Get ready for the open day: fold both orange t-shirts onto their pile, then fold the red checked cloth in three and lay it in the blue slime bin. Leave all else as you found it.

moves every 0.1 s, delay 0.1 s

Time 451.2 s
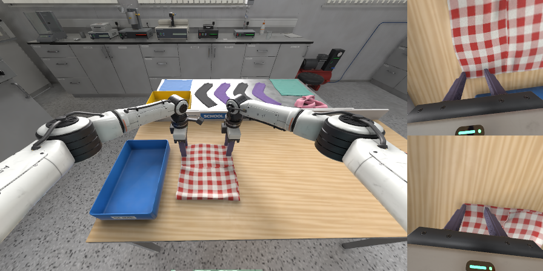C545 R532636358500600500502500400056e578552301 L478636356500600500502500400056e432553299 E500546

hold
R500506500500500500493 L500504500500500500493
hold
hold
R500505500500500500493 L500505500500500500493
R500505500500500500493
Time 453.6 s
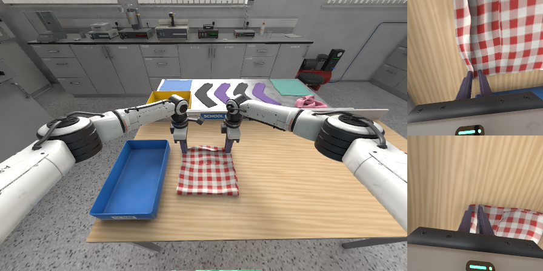C545 R532636358500600500502500400018e578552301 L478636356500600500502500400019e432554299 E500546

L499505499500500500495
R501506500500500500495
L499504499499500500497
R501506500499500500497
L499505499499500500497
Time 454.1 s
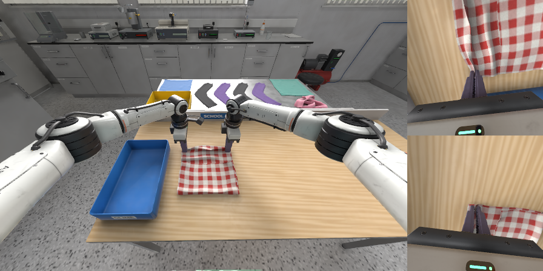C545 R532636358500600500502500400007e578552301 L478636356501600501502501400003e432554299 E500546

hold
hold
R501506500500500500497 L499505500500500501504
hold
hold
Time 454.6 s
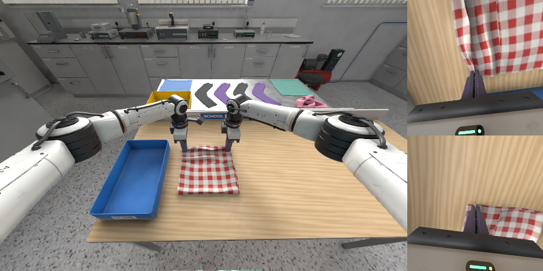C545 R532636358499600500502500400002e578552301 L478636356500600501502501400003e432554299 E500546

R501506500500500500504 L499505499499500500500
hold
hold
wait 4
R501502500500500499500 L499501499500500500500
R501497499501500499500 L499496499501500500500
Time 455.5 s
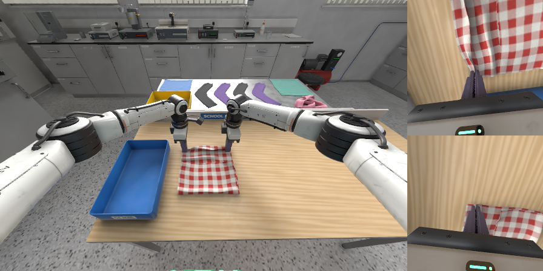C545 R532636358499600500502500400003e578552301 L478636356500600500502500400003e432554299 E500546

R501492499 L499491499
R501487498502500500500 L500486498502500501500
R500485497502500500500 L501485497502500501500
R500485496502500500500 L500486496502499500500
R500484493503500500500 L500485493503500500500
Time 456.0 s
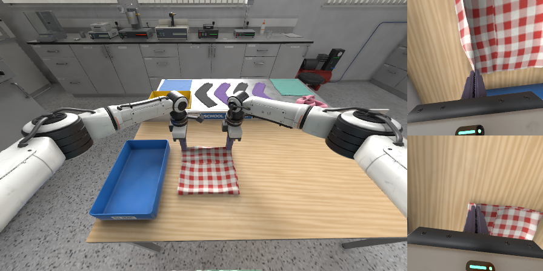C545 R532630356500600504502504400003e582549300 L478630355499600504502504400003e428551298 E500546

R500483490504500500500 L500483490504500500500
R500483487504500500500 L500483487505500500500
R500484485505500500500 L500483485505500500500
R500486481506500500500 L500485482506500500500
R500487479507500500500 L500488479506500500500e481492494
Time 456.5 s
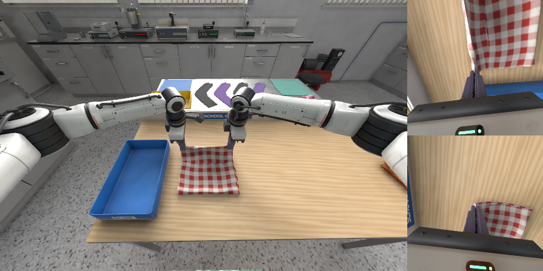C545 R532621349500599513502513401003e592544298 L478621348499599513502513401003e419547296 E500546

R500490478507500500500 L500491477507500500500e482491494
R500495477507500500500 L500494477507500500500
R500500477507500500500 L500499477507500500500
R500503478507500500500 L500503478507500500500
R501506479507500500500 L500507479507500500500
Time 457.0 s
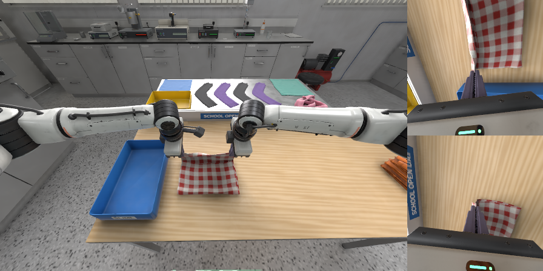C545 R533618337500596528502528404003e602542293 L478617335499596528502528404003e409544293 E500546

R501508480507500500500 L500508480507500501500
R500510481507500500500 L500510481507500501500
R500511483507500500500 L500511484507500500500
R500512486506500500500 L500512486506500500500
R500512489505500500500 L500512488505500500500
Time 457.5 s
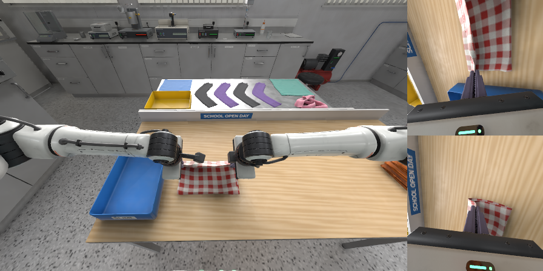C545 R533623326499591541502541409003e606546290 L479622325499591541502541409003e406548290 E500546

R500512491504500499500 L501512491504500500500
R500511493503500499500 L500512493503500500500
R500511494503500500500 L500511494503500500500
R500510495503500501500 L500509495503500500500
R500509496502500500500 L500508496502500500500
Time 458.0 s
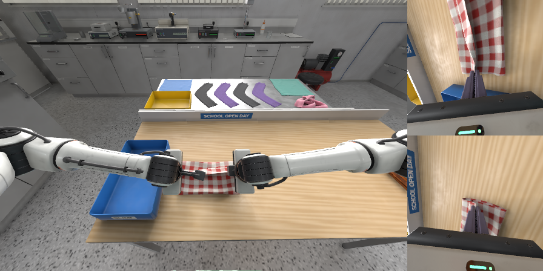C545 R533629322499588547502547412003e606551289 L479629321499588547502547412003e406553289 E500546

R500507497502500500500 L500508497502500500500
R500504498 L500505498
hold
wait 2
R500500500500500500528 L500500500500500500528
hold
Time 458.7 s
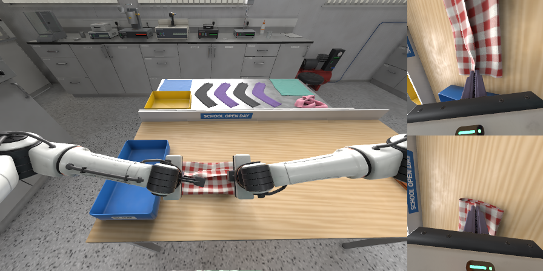C545 R533631321499587549502549413003e606553288 L479631319499587549502549413003e407556289 E500546

hold
hold
hold
hold
hold
R500498499498500500500e499494502 L500499499498500500500
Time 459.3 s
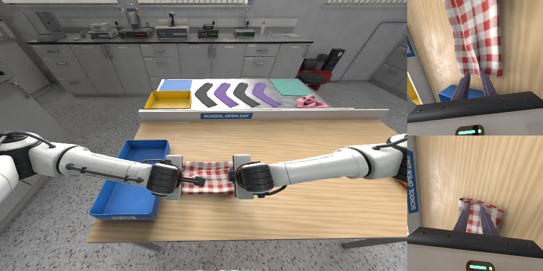C545 R533631321499587549502549413031e606553288 L479631320499587549502549413031e407556289 E500546

R500497498496500500500 L500497498496500500500
R500495497494500500500 L500495498494501500500
R500493497492500500500 L500493497492501500500
R500491497489500500500 L500491498489500500500
R500489498486500500500 L500490498486500500500e499486503
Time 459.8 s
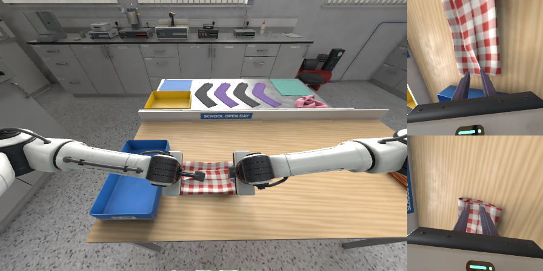C545 R533629320499591541502541409031e606550289 L479629318499591542501542409031e406553289 E500546

R500489499486500500500 L500489499486500500500e501485504
R499490499489500500500 L500490500489500500500
R500494499494500500500 L500494499493500500500
R500498500498500500500 L500498500
hold
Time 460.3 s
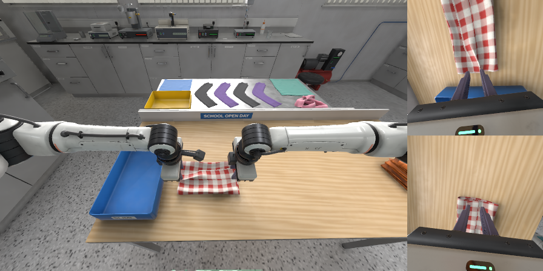C545 R533624319499598521502521402031e606544290 L479624318499598521501521402031e406547291 E500546

hold
R500500506498500500506 L501500506498500500506
R501500512495500500500 L502500512496500500500
R501500516493500500500 L504500515494500499500
R500501517493500500500 L504500516493499499500
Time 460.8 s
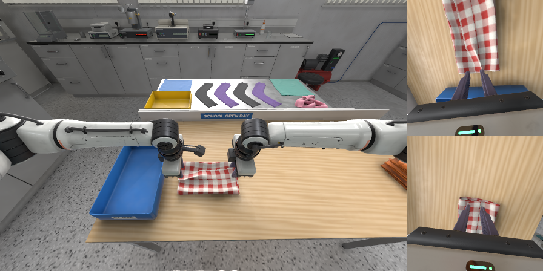C545 R533624322500598517502517402031e605544291 L479624321499598518501518402031e407547292 E500546

R500502517493500500500 L503502517493499500500
R501503517493500500500 L504503517493500500500
R501505516494500500500 L504505516494500500500
R501507514495500500500 L503507514495500500500
R501509511495500500500 L502509511496500500500
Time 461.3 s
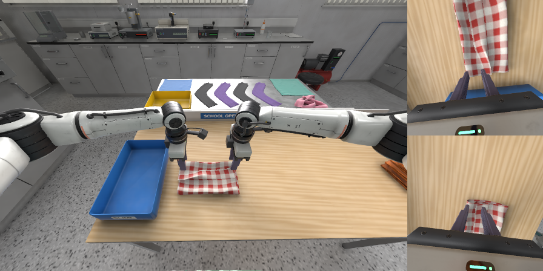C545 R533625331500600504502504400037e599545294 L481625330500600504502504400037e414548294 E500546

R501510508496500500500 L502510509496500500500
R501511506498500500500 L501511506
R501511504 L501511503499500500500
R500511501500500500500 L500510502
R500510501 L500510501
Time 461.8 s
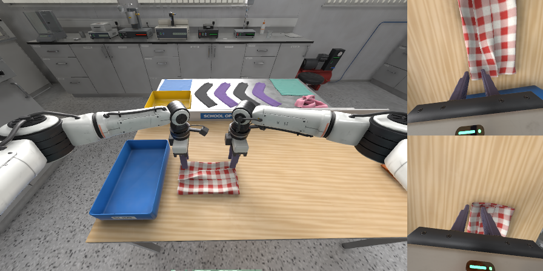C545 R534631335500600497502497400037e595548296 L482631334500600497502497400037e420551296 E500546

R500509501 L500509500
R500507500 L500508500
R500504499
L500501500
R500500500499500500500
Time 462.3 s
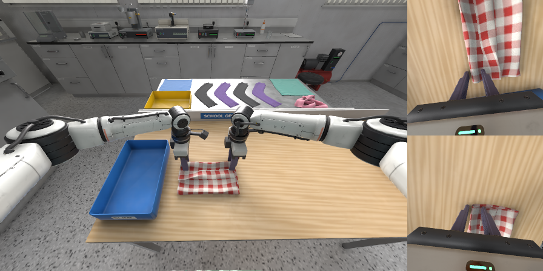C545 R534635335500600497502497400036e594550296 L482635334500600497502497400037e420553296 E500546

L499500500
hold
hold
R500501500
R500502500 L500501500
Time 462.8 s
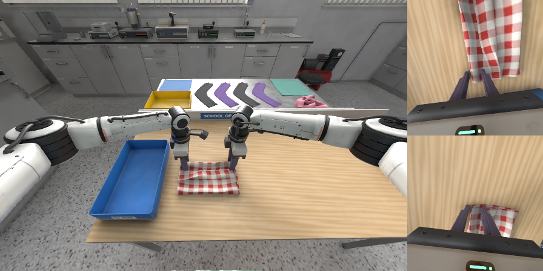C545 R534635335500600496502496400037e594550296 L482635334500600497502497400037e420553296 E500546

R500503500 L500502500
R500504500
R500505499 L500501500
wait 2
R500504500500500500494 L500501500499500500494
hold
